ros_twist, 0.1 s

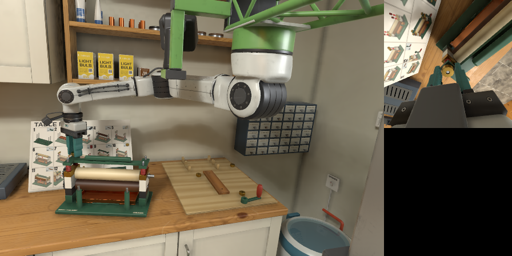R 741 507 1092, 0 0 -100, -74 -68 1, 31. Base. Camera -210 300 1423, 94 -25 -23, -24 -97 6

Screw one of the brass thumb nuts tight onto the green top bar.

twist: {linear: {x: -0.007, y: 0.001, z: -0.001}, angular: {x: 0.01, y: 0.00, z: 2.08}}
gripper: {position: 0.031}
cmd_vel: {linear: {x: 0.000, y: 0.000}, angular: {z: 0.00}}
